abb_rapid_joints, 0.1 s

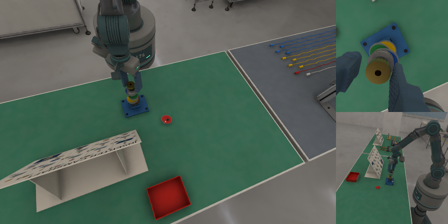R joints 32 19 120 0 41 -148, 409 -234 173, -1 0 -100, -89 -45 1, 45. Torso joints 204. Base. Camera 828 -401 746, -33 34 -88, 62 78 7
MoveAbsJ [31.6,19.0,120.2,-0.2,41.1,-148.4], vmax, fine, tool0;
g_MoveTo 45.1;
Set_torso [204.2];
Set_base [0.0,0.0,0.0];

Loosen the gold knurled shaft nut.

MoveAbsJ [30.7,18.1,121.8,0.0,40.3,-115.6], vmax, fine, tool0;
Set_base [0.3,0.0,0.0];
